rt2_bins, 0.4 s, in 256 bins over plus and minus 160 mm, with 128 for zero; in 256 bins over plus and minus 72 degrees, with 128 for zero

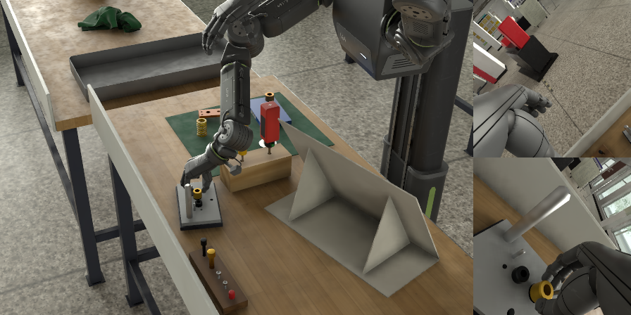R 556 10 42, 0 -18 -98, 99 -16 3, 19, tips 13 22 104, 21 54 106, 5 53 105, -8 34 52, -18 33 47. L 507 171 526, 0 0 -100, -100 0 0, 81, tips 13 10 103, 18 -89 104, 3 -90 105, -11 -90 102, -24 -88 86. Base. Camera 873 1370 1093, -25 -79 -56, -95 31 -1

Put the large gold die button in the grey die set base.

0 128 127 122 128 128 128 243 128 128 128 128 128 128 128 128 128 128 128 128 128 128 128 128 128 128 128 128 128 0 128 128 128 128 128 128 128 128 128 128 128 128 128 128 128 128 128 128
